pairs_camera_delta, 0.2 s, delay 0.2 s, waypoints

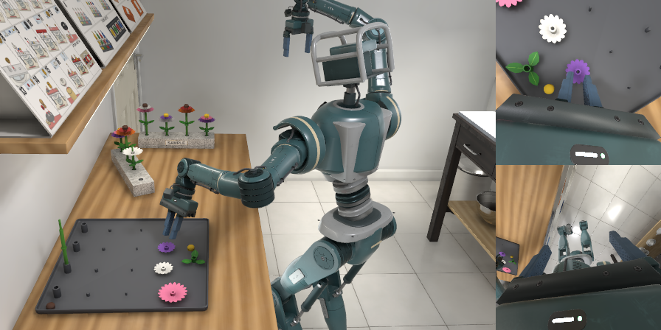R 191 -441 1827, -4 89 45, 75 -27 60, 110. L -239 210 1442, -31 95 9, -78 -30 55, 20. Base. Camera 899, 4 -89 -45

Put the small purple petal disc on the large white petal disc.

R: position x=+0 y=+0 z=+0 | L: position x=-12 y=+31 z=+1 rotation rx=+0.0 ry=+0.0 rz=+0.1 | base forward=+0 left=+0 turn_left=+0.0
